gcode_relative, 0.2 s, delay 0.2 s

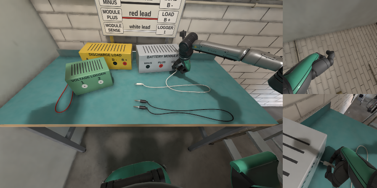R 625 -358 38, 35 30 -89, -6 -94 -34, 1, tips 18 35 106, 19 55 108, 6 45 63, -10 43 56, -22 42 51. L 331 164 746, 50 -70 51, -80 -60 -3, 0, tips 51 -88 73, 17 -80 125, 4 -87 125, -13 -88 121, -28 -92 108. Base. Head -12 40. Camera 156 -18 400, 63 -16 -76, -20 -98 3

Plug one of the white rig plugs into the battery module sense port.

T1 G91 G1 X4.7 Y0.1 Z-0.5 A0.0 B0.0 C0.0 S0.0
T2 M100 (thumb) 1.0 -0.2 1.1
